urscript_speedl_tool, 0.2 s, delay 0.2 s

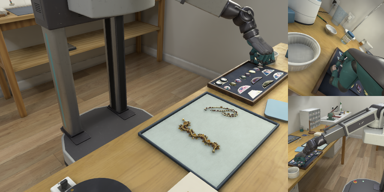R 518 464 994, 3 100 -2, 68 -4 -73, 0, tips 18 33 104, 18 63 105, 7 32 70, -8 28 64, -17 31 56. Base. Camera 1234, 0 53 85, 100 0 0

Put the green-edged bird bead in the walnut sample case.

speedl(in_tool([0.002, -0.001, 0.016, -0.01, 0.01, 0.01]), a=5)
rq_move(255)
set_thumb([0.000, 0.000, 0.000])
set_index([0.000, 0.000, 0.000])
set_middle([0.000, 0.000, 0.000])
set_ring([0.000, 0.000, 0.000])
set_little([0.000, 0.000, 0.000])
set_base([0.000, 0.000, 0.00])
